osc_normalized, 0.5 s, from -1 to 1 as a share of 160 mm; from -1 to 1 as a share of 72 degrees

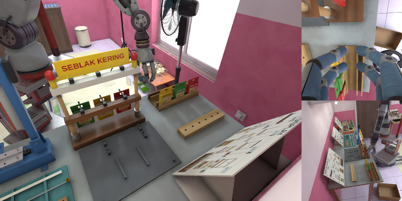R 813 164 155, 14 -9 -99, -82 55 -16, 16, tips 18 -16 146, 18 16 146, -18 16 147, -18 -16 146. Base. Camera 1113 -426 572, -32 70 -64, 90 43 1

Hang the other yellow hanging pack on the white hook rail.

[-0.023, -0.003, -0.211, 0.000, 0.000, 0.000, 0.75, 0.000, 0.000, 0.000, 0.000, 0.000, 0.000, 0.000, 0.000, 0.000, 0.000, 0.000, 0.000, 0.000, 0.000, 0.000]
